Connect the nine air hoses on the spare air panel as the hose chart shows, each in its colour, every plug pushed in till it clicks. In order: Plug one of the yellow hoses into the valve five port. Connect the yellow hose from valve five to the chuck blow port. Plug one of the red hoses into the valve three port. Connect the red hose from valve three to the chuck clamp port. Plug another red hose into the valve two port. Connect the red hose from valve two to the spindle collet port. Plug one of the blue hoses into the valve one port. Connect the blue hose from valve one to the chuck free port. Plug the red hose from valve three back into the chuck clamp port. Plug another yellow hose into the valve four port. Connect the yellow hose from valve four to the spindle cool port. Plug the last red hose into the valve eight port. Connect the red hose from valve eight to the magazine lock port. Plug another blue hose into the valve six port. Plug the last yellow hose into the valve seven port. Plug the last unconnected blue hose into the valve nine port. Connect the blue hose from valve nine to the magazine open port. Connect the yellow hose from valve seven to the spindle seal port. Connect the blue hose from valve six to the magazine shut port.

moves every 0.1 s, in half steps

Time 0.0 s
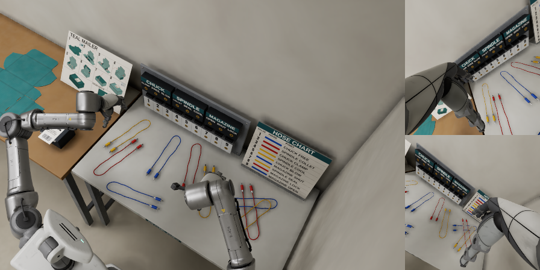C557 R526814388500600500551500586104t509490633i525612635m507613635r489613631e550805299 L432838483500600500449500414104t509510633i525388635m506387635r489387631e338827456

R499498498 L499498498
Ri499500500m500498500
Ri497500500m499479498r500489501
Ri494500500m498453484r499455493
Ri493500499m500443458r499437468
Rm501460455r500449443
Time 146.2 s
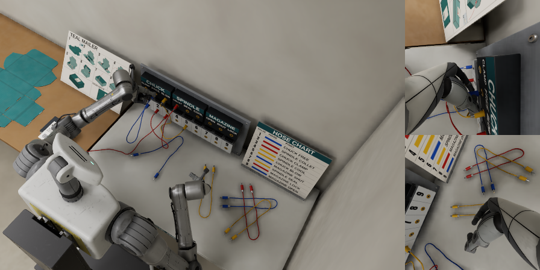C557 R522899444466554577568571480011t516531622i518570623m507547580r489543571e514900337 L467882545589544508545412483000t518462621i519439623m507452568r489453560e371875488

Lt502472486i506526482
Lt502471485i506527481
Lt502471485
L501498502t502471486
L503498505t502471486
L504498509t502471486
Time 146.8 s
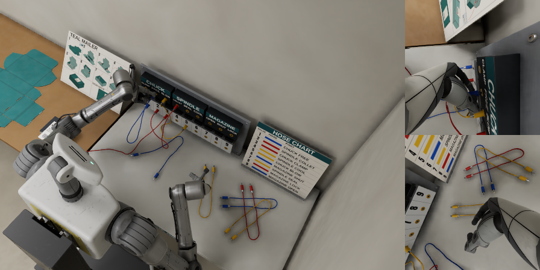C557 R522899444466554577568571480011t516531622i518570623m507547580r489543571e514900337 L467882545589544508545412483000t518462621i519439623m507452568r489453560e372875488

L507498512t502471486
L507498512t502471486
L507498512t502471486
L508500515t502471486i506527482
L510500517t502471486
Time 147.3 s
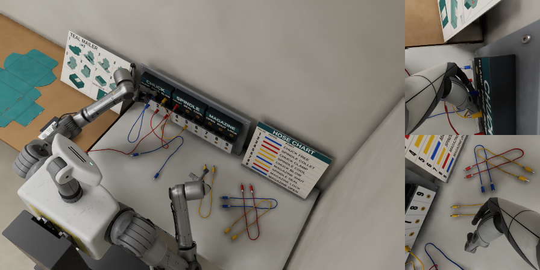C557 R522899444466554577568571480011t516531622i518570623m507547580r489543571e514900337 L468881547589544508545412483000t518462621i519439623m507452568r489453560e373874489

L510500515t503471486
L508498515t503471487
L510498517t503471487
Lt503471487
Lt503471487
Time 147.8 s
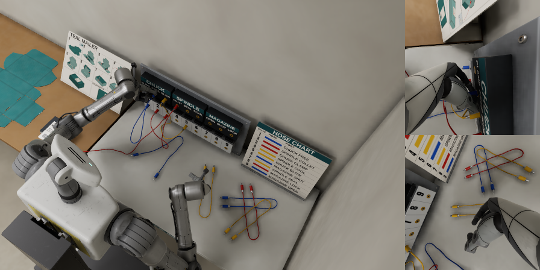C557 R522899444466554577568571480011t516531622i518570623m507547580r489543571e514900337 L468882548589544508545412483000t518462621i519439623m507452568r489453560e374873489

Lt503471486
Lt503471486
L507498512t501483494i503516491
L504498507t500498500i500502500
L503498505t500501500i499500500
Li499500500
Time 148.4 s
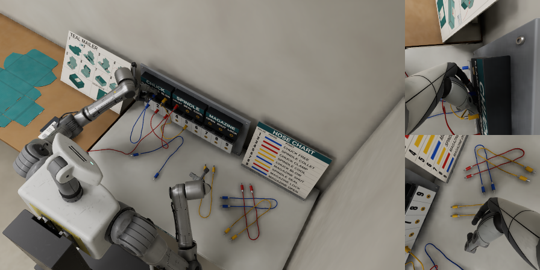C557 R523899445466554577568571479011t516531622i518570623m507547580r489543571e514900337 L469882549589544508545412483003t517464621i519438623m507452568r489453560e374873489

L501498498t500501500i500499500
hold
Lt499504500i499496499
Lt499506501i499492500m500501505r500502505
L492494498t499507501i499493500m500502508r500501506
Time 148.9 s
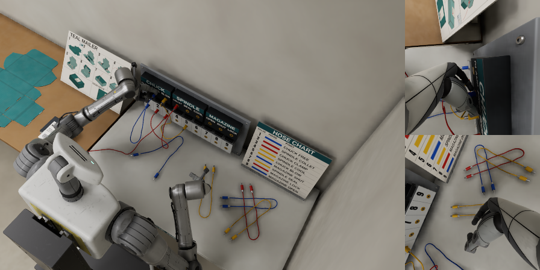C557 R523899445466554577568571479011t516531622i518570623m507547580r489543571e514900337 L469882549589544508545412483010t517468621i518431623m507453571r489455563e374874489

L472484494t499507502m500502508r500501506
L450476486t500502501m499500507r500501505
L432470475t500498501i500500501r500502505e445504497
L421472455500504500500e432508490
L414478435499508502500t501497500e423516479
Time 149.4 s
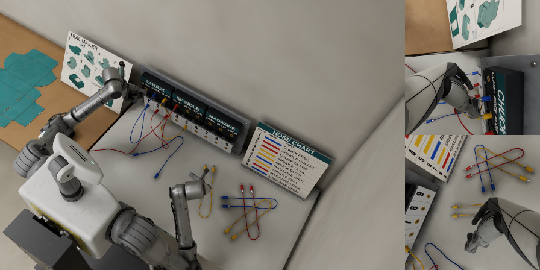C557 R522899445466554577568571480011t516531622i518570623m507547580r489543571e514900336 L454876542589544508545412482013t516470623i518429624m506453579r489457571e362875488

L418488428503520503500m500500501
L432500438507538506500
L448506457510554509500
L461512475512560510500
L471512484512560508500
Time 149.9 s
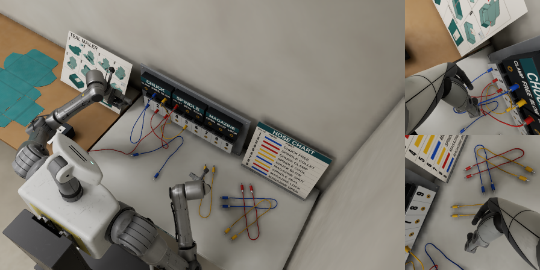C557 R522899445466554577568571479011t516531622i518570623m507547580r489543571e514900337 L439877529583551478539418458011t517469622i518429624m506453580r489457571e344875484

L475512485515558506500
L476512483515558504500
L476512483516558502500
L476512483515558500500
L476512483515558500500
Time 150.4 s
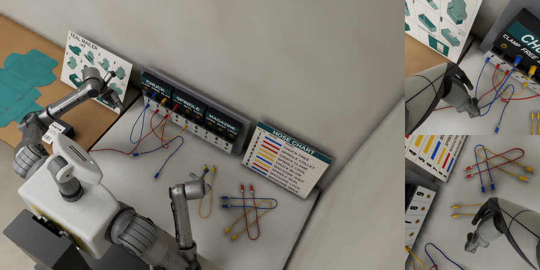C557 R522899445466554577568571480011t516531622i518570623m507547580r489543571e514900337 L432881524561558446511426434011t517469622i518429624m506453580r489457571e337869485

L478512483515556498500
L478512483516556496500
L476514481516556494500
L477512479514558494500
L477512479513558491500
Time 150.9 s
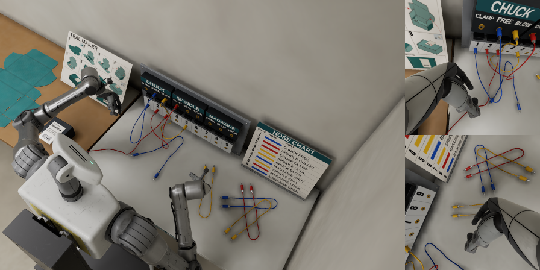C557 R522899445466554577568571479011t516531622i518570623m507547580r489543571e514900337 L424885518531564430471436429011t517469622i518429624m506453580r489457571e332866486

L479512480513558491500
L479514480511556489500
L479512480511556489500
L477512479510556486500
L477512477508558486500e506504500
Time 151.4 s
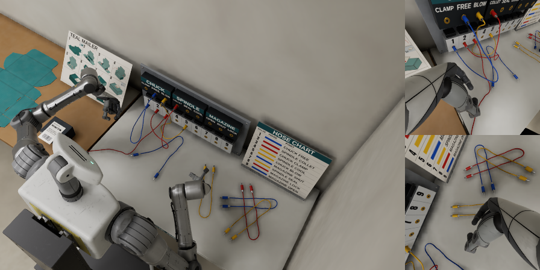C557 R522899445466554577568571479011t516531622i518570623m507547580r489543571e514900337 L417889513502570428432449448011t517469622i518429624m506453580r489457571e330865485

L477514477506558485500
L477514477504558485500
L478512475502558484500e502490509
L478512475502558484500e498478514
L475512477500556485500e500478515
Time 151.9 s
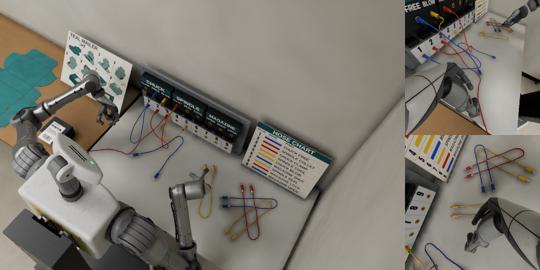C557 R522899445466554577568571479011t516531622i518570623m507547580r489543571e514900337 L410893508476574437408462490011t517469622i518429624m506453580r489457571e331864486

L475514477498556485500e502474517
L475514477496556484500e502468521
L476512475494558484500e504466522
L476512475494556486500e508462525
L476512475493556488500e511456528
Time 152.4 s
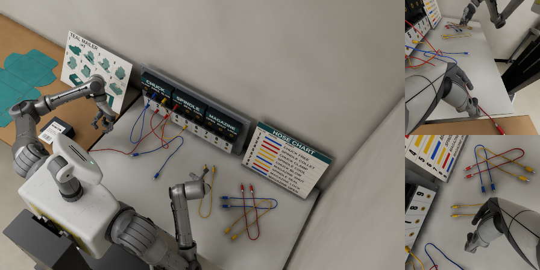C557 R522899445466554577568571479011t516531622i518570623m507547580r489543571e514900337 L403898502457576451411475539011t517469622i518429624m506453580r489457571e330856491

L475512477491556487500e516460525
L474514474489558489500e522460527
L474514474488558490500e526458528
L474514474486556490500e529458529
L475512477486556492500e534458528
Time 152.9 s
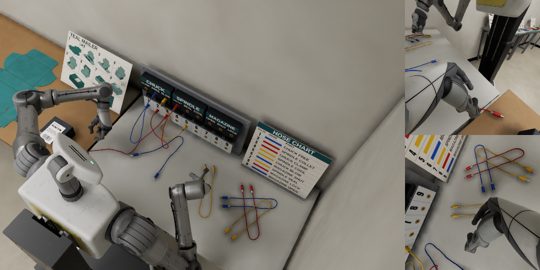C557 R522899445467554577568571479011t516531622i518570623m507547580r489543571e514900337 L396902497444577469442490581011t517469622i518429624m506453580r489457571e335844498

L475514477485556494500e538460527
L477512477487550494500e539462525
L483508481490540497500e534470520
L489504487494526498500e525480513
Le513494506
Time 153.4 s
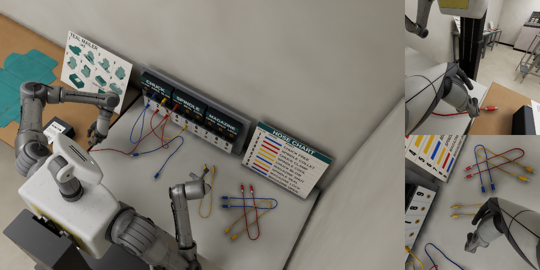C557 R522899445466554577568571479011t516531622i518570623m507547580r489543571e514900337 L391905493438577483473500596011t517469622i518429624m506453580r489457571e342836503

L497498497
L499498498500500500500
hold
L495506496500502500500
L485522494499506502500
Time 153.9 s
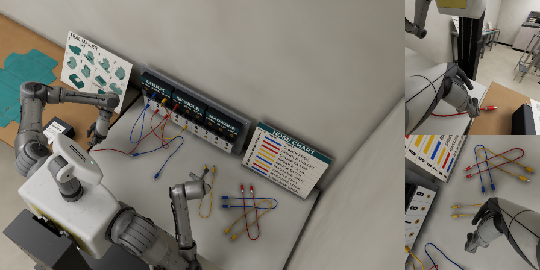C557 R522899445466554577568571479011t516531622i518570623m507547580r489543571e514900337 L390906493438577484475500597011t517469622i518429624m506453580r489457571e342836503

L475542491499512502500e503516497
L466558489500516500500e508508500
L464560486500516500500
L470550488500514500500
L480534490501510498500
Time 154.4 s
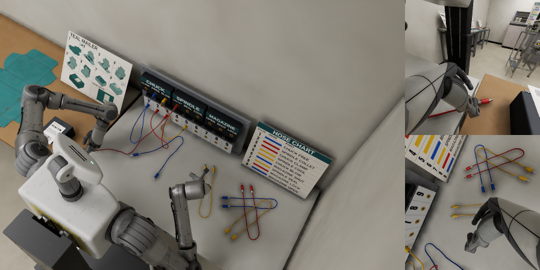C557 R522899445466554577568571479011t516531622i518570623m507547580r489543571e514900337 L382920491436576491487501599011t517469622i518429624m506453580r489457571e343840502

L491516495501506498500
hold
hold
hold
L483504487502500501500
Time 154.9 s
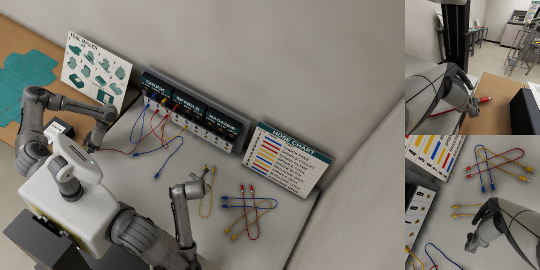C557 R522899445466554577568571479011t516531622i518570623m507547580r489543571e514900337 L381921491436576492489501599011t517469622i518429624m506453580r489457571e342841502

L467512476
L455520469
L454522471
L470520488
L489516509502500499500
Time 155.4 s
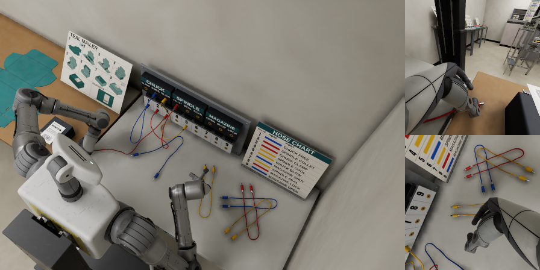C557 R522899445466554577568571480011t516531622i518570623m507547580r489543571e514900337 L372926486436576493489500599011t517469622i518429624m506453580r489457571e335842499

L504514522
L508516523
L502518515500500500500
L495520503
L494512498
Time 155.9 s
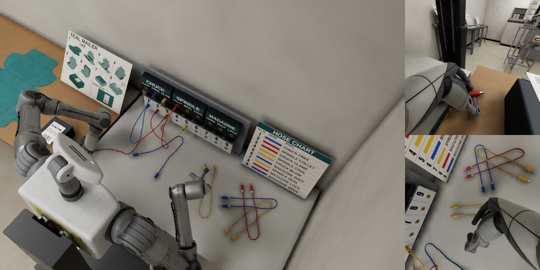C557 R522899445466554577568571479011t516531622i518570623m507547580r489543571e514900337 L372931490436577493488500599010t517468622i518430624m506453580r489457571e337845499

hold
hold
Lt500501500
Lt500499500i500502500
Lt501496500i500505500
hold
